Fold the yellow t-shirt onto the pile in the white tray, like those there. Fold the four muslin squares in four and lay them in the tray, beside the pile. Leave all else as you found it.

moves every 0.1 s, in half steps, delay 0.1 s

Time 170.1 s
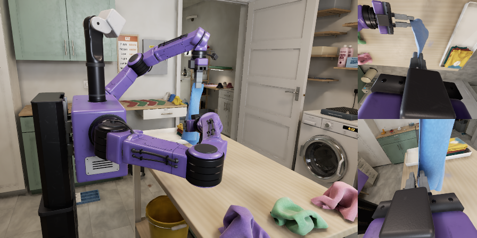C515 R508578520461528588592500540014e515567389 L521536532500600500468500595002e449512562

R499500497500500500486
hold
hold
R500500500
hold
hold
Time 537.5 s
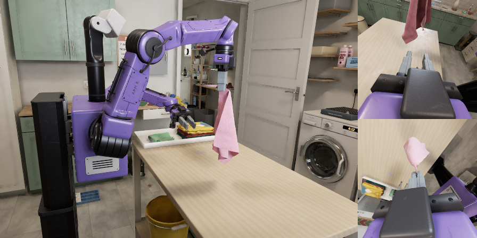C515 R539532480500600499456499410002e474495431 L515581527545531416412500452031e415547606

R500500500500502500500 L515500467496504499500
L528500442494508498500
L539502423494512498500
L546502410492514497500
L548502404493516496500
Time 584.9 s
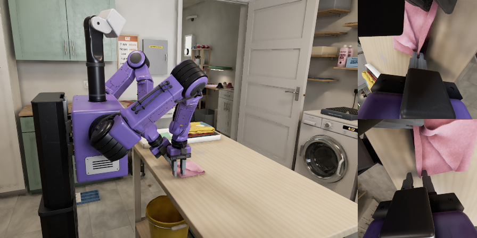C515 R500628496500600502593499538027e505518432 L495627524556582515424558469005e450509553

R476474479e487480476
R489466482
R496464486
R503468491
R504474493500498500500
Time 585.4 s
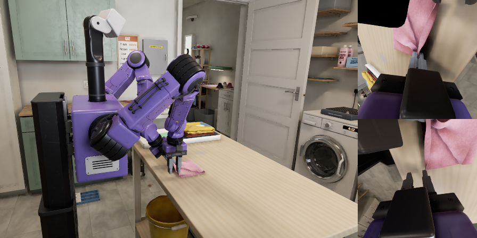C515 R496623492499600502593500537027e503514428 L495627524556582515424558469005e450509553

R510478491498494499500
R517478489498486499503
R529474489498474499500
R541468493498466499500
R548470502498460499500
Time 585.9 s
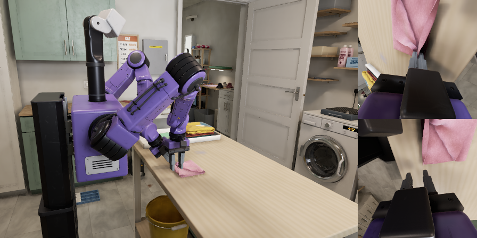C515 R499618490500600501589500546030e503513422 L495627524556582515424558469005e450509553

R550476509498456499500
R545484516499456497500
R540490520499456497500e524530498
R538494524499456497500
R539496528500456500500
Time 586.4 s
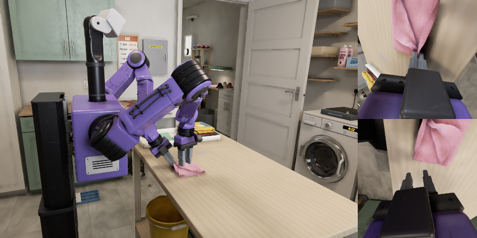C515 R509614493500600500569500572030e508519419 L495627524556581515424558469005e450509553

R540496533500456500500
R539496534500456500500
R538496538500456500500
R536498538500456500500
R531498538501456498500
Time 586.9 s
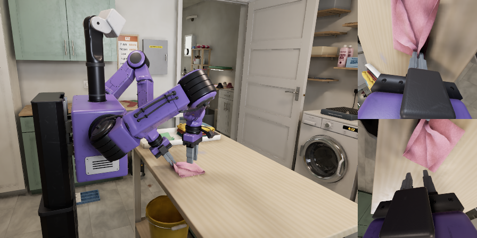C515 R517613500500600500544500590030e512525423 L495627524556581515424558469005e450509553

R526498536501456498500
R517500536501456498500
R510502537500456500500e512528525
R502506543500456500500e512532532
R497510552502456501500
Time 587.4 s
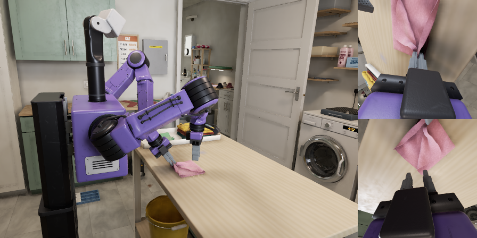C515 R520613506500600500517500598030e514529427 L495627524556581515424558469005e450509553

R493514557502456501500
R491516558501456498500
R488518553501456498500
R486522548501456498500
R486528540502462501500
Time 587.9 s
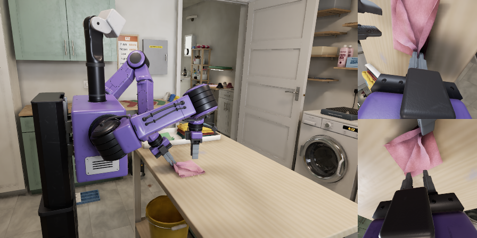C515 R519616517500600500486500599030e515535437 L495627524556582515424558469005e450509553

R486534533500468500500
R486536523500476500500
R487534514500484500500
R489524507502490501500
hold
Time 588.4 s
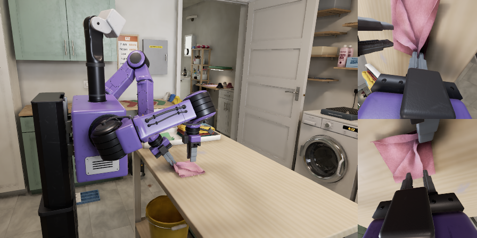C515 R516623523500600500467500594030e515541443 L495627524556582515424558469005e450509553

hold
hold
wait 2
R499508502
R498516506498502499500e502514507
R498522506
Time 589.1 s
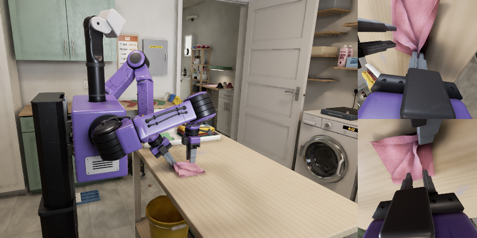C515 R515624523500600500466500594030e516542444 L495627524556582515424558469005e450509553

R498524506
R497526501
R498526499
hold
R500510500
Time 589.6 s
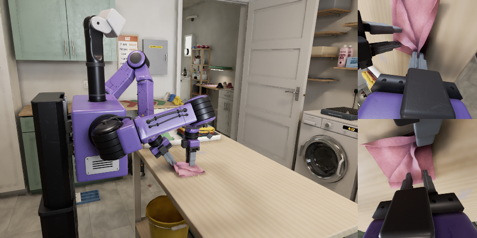C515 R515629524500600499467501594030e516545445 L495627524556582515424558469005e450509553

hold
hold
hold
R501502498502500501495
hold
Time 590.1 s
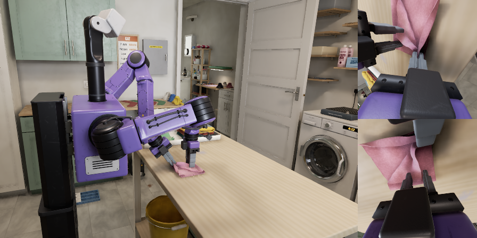C515 R515630524500600500467500594028e516545445 L495627524556582515424558469005e450509553

R501502496
R501500496
R501500496
hold
hold
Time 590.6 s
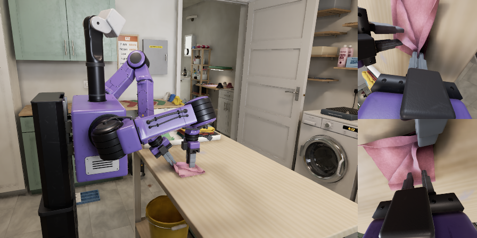C515 R515630523500600500467500594025e516545444 L495627524556582515424558469005e450509553

R500500500500498500495
hold
hold
hold
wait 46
R500500500500500500494
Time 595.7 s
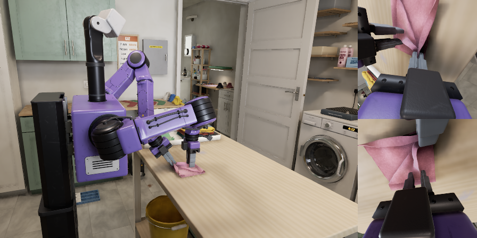C515 R515630523500600500466500594020e516546444 L495627524556582515424558469005e450509553

R499500502
R499500504
R496502507
R496502507500500500493
R496500507500500500493
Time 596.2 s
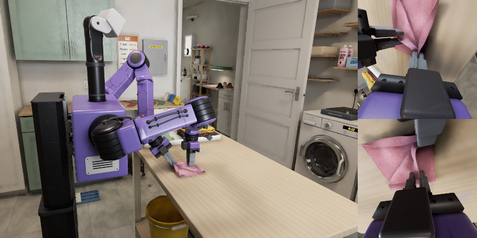C515 R515630524500600500466500594006e516546445 L495627524556582515424558469005e450509553

R498500506500500500495
hold
R499502504
hold
L500500500
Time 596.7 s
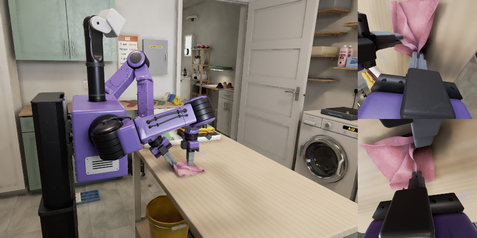C515 R515629525500600500466500594002e516545446 L495627524556581515424558469005e450509553

hold
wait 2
R500494500500506500500
R499484497500514500500
R499470491500522500500
R498462487500528500500
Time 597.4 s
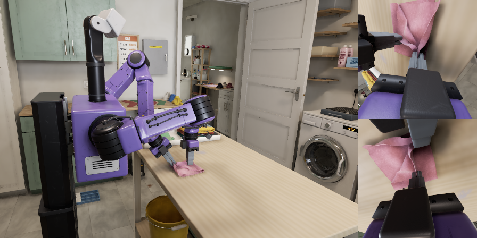C515 R514628525500600500472500596002e515544446 L495627524556582515424558469005e450509553

R498462482502534501500
R498470482504536499500e498470476
R496476482504538499500e498474474
R496480480507538498500
R495480477507538498500
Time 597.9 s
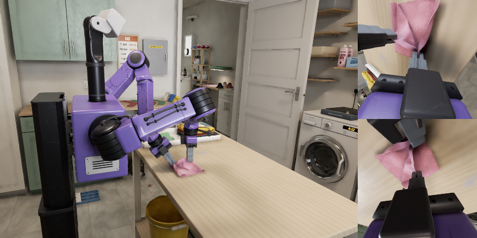C515 R514622521501600502493498600002e515538442 L495627524556582515424558469005e450509553

R492482474507538498500
R493484472504540499500
R491486471504540499500
R492490474506538500500
R492492474507538498500
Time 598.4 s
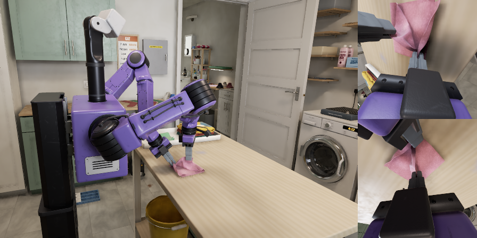C515 R513619516503600506520493598002e514532436 L495627524556582515424558469005e450509553

R491496476508538496500
R491500476510538497500e491476476
R491502478510538497500e491478478
R491504478511538498500
R491506478510538495500
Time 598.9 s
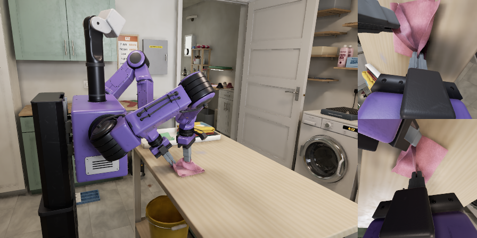C515 R511618511508599511545487588002e511526431 L495627524556581515424558469005e450509553

R490504480510536495500
R488506479510536495500
R488506481512536496500
R489508482512538496500
R491508482512538496500e478472501
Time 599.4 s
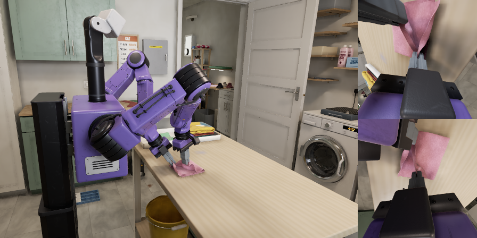C515 R509620507515598516565478573002e508520429 L495627524556581515424558469005e450509553

R490510480513536494500
R488512479513534492500
R488514479516532491500
R488514479517532489500
R489514483517530489500
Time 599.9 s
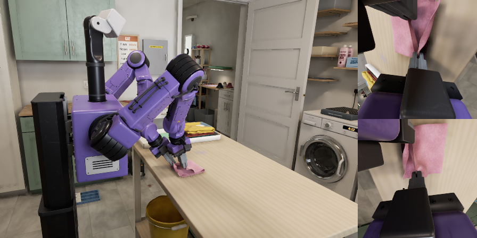C515 R507622503524595521579469553002e502514430 L495627524556581515424558469005e450509553

R492514487514528490500
R495512490511522493500
R496510492508516494500
hold
hold
